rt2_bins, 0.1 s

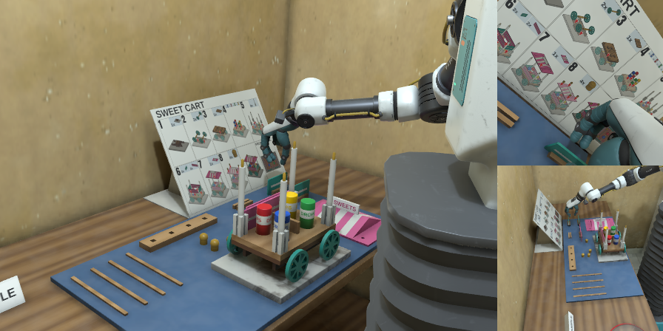R 393 -631 133, -8 -13 -99, 87 -49 0, 24, tips 15 28 124, 24 66 125, 7 67 125, -10 41 66, -21 40 59. Base. Camera 210 748 617, 18 -92 -34, -98 -20 3

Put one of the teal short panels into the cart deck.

0 129 116 121 127 128 128 191 128 128 128 128 128 128 128 128 128 128 128 128 128 128 128 128 128 128
